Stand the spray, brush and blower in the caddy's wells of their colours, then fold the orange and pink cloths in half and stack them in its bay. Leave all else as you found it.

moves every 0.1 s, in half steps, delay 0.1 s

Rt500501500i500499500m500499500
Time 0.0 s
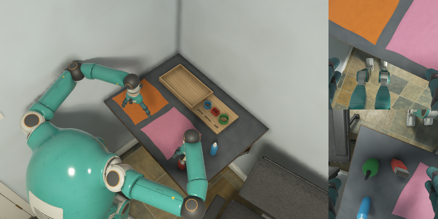C555 R529840413500600501411500547126t500425646i512574647m488574647e525780339 L462832484500600500588500453126t500575645i512426647m488426647e392783508

R500490500t500509500i500491500m500491500
R500472500t500512500i500488500m500488500
R500456500t500511499i500489499m500489499
R500444500t500508499i500490499m500490499
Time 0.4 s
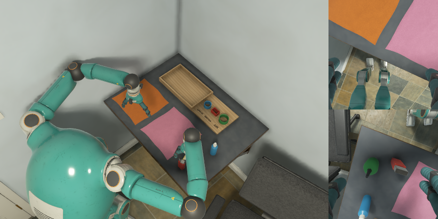C555 R529836413500600501411500547111t500435646i512563647m488563647e525780339 L462832484500600500588500453126t500575645i512426647m488426647e392783508

R500444500t500506500i500489500m500489500
R500456500t500506500i500488500m500488500
R500474500t500506500i500488500m500488500
Rt500507500i500495500m500495500
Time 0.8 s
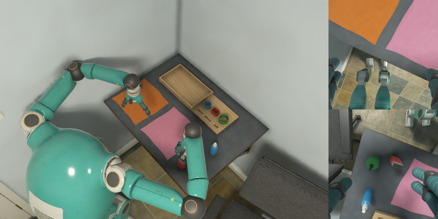C555 R529826413500600501411500547090t500444646i512550647m488550647e525780339 L462832484500600500588500453126t500575645i512426647m488426647e392783508

R500498500t500508500i500495500m500495500
Rt500509500
Rt500501500i500496500m500496500
Rt500498500i500499500m500499500
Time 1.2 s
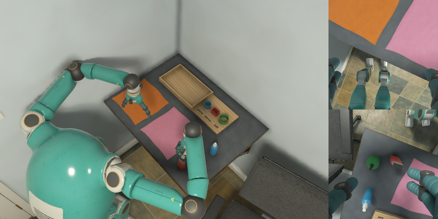C555 R529825413500600501411500547074t500453646i512544647m488544647e525780340 L462832484500600500588500453126t500575645i512426647m488426647e392783508

Rt500503500
Rt500502500i500498500m500498500
R500502502t500513499i500490499m500490499
R497502504500498500500t500502500i500501500m500501500
R495504507500496502500i500503500m500503500
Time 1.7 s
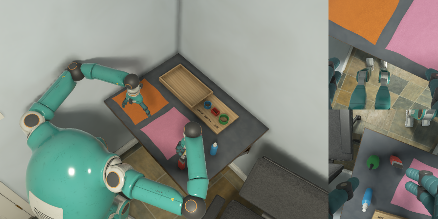C555 R529825413500600501411500547068t500456646i512540646m488540646e525780340 L462832483500600500588500453126t500575645i512426647m488426647e392783508

R493504509502494502500t500497500e505506509
R492506511502494502500e507512509
R492506513502492502500e507510509
R490506515502490502500e508508515
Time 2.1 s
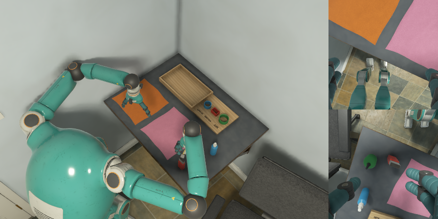C555 R527826415499600501410498543070t500456645i512543646m488543646e526781341 L462832484500600500588500453126t500575645i512426647m488426647e392783508

R487506518502490502500e509508518
R485508520502490502500e509508518
R485508520502488502500e509506520
R485506520500486502500e511508522
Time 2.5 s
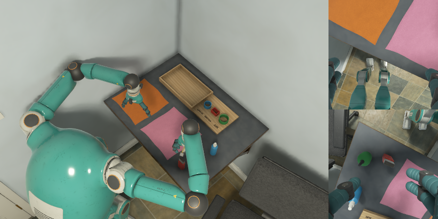C555 R524828419497600502407496536070t500456645i512543646m488543646e528782344 L462832484500600500588500453126t500575645i512426647m488426647e392783508

R484502522500486502500e511502522
R484504522502486502500e510506526
R484502522502486500500e509502522
R485502520500486500500e509498524
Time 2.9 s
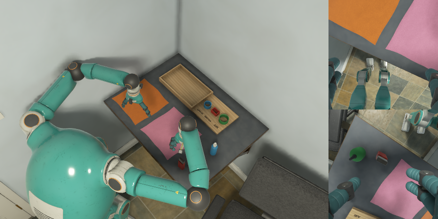C555 R521829424495600502404495526070t500456645i512543646m488543646e530783349 L462832484500600500588500453126t500575645i512426647m488426647e392783508

R485498520500486500500e509498524
R485498520500486500500e509498524
R487498518500486498500e507496521
R487496516500488498500e505492519
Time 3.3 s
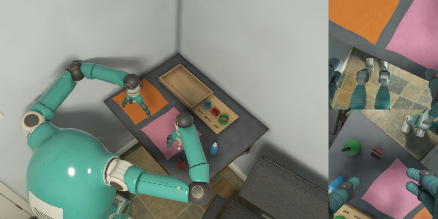C555 R518829428495600501401495516070t500456645i512543646m488543646e532782355 L462832484500600500588500453126t500575645i512426647m488426647e392783508

R490496515500488498500e505496519
R492494515500488498500e504490515
R492494513500490498500e503492519
R492492511500492498500e502490514
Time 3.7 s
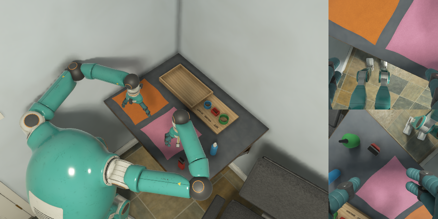C555 R515828431497600501400497506070t500456645i512543646m488543646e533781359 L462833484500600500588500453126t500575645i512426647m488426647e392783508

R493494509500492498500e500488510
R495494507500492498500e500490510
R495494505500494498500e500492510
R497496504498496498500e501492504
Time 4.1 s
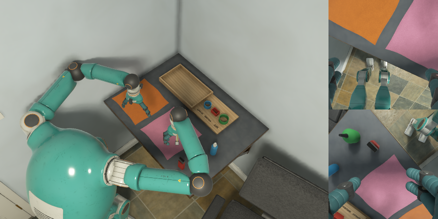C555 R514826433499600501400499500070t500456645i512543646m488543646e533778361 L462832484500600500588500453126t500575645i512426647m488426647e392783508

R497496504498496498500e501492508
R497496504500496500500e499492504
R498496502e498494500
R500498500500498500500e498494500
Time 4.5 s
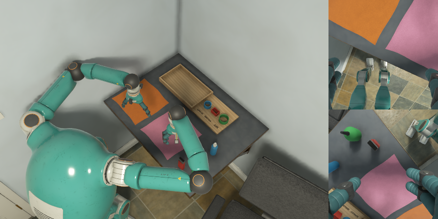C555 R513825434500600500400500497070t500456645i512543646m488543646e533777363 L462832484500600500588500453126t500575645i512426647m488426647e392783508

Re500498502
hold
hold
hold
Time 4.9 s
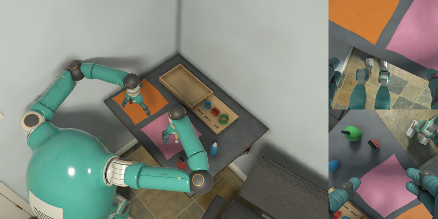C555 R513825434500600500400500496070t500456645i512543646m488543646e533776363 L462832484500600500588500453126t500575645i512426647m488426647e392783508

hold
B501499498
B505495491
B510489480
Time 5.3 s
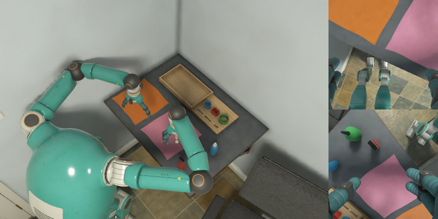C555 R513825434500600500400500496070t500456645i512543646m488543646e533776363 L463832483500600500588500453126t500575645i512426647m488426647e392783508

B516483469
B520477459
B524472450
B528468443
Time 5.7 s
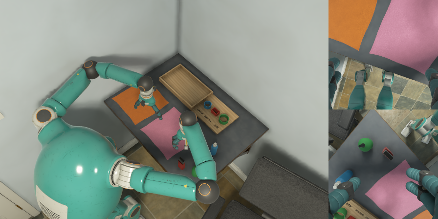C555 R527825425500600500400500506070t500456645i512543646m488543646e539776353 L482832479500600500583500444126t500575645i512426647m488426647e410783510

B530465438
B532463434
B532462433
B532462434
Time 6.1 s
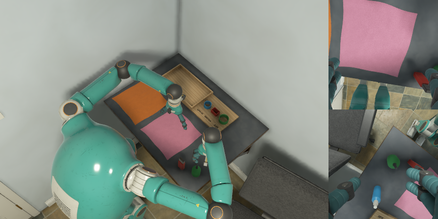C555 R550825403500600500403500525070t500456645i512543646m488543646e547776332 L516833465500600500571500430126t500575645i512426647m488426647e450783509

B530464436
B528467440
B525470447
B522475456
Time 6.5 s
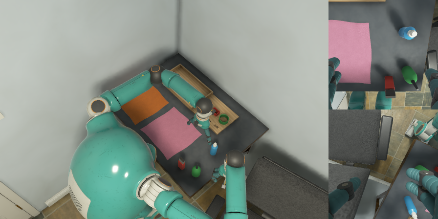C555 R568825378500600500410500543070t500456645i512543646m488543646e552776308 L546833445500600500557500418126t500575645i512426647m488426647e491783501

B518481465
B513487475
B507492486
hold
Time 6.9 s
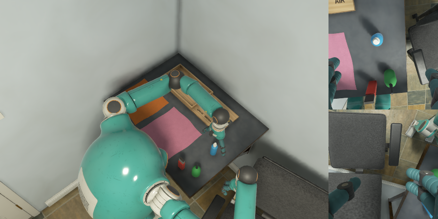C555 R576825364500600500414500551070t500456645i512543646m488543646e553776294 L560833433500600500549500413126t500575645i512426647m488426647e513783492

hold
hold
hold
hold
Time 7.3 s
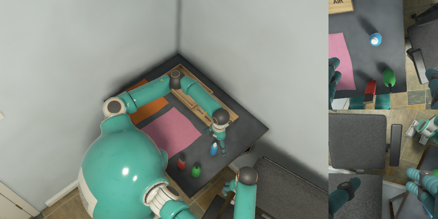C555 R576825364500600500414500551070t500456645i512543646m488543646e553776293 L560832433500600500549500413126t500575645i512426647m488426647e515783492

hold
hold
hold
L502502502500494500500t500492500i500508500m500508500
L503506505500486500500t500488500i500512500m500512500
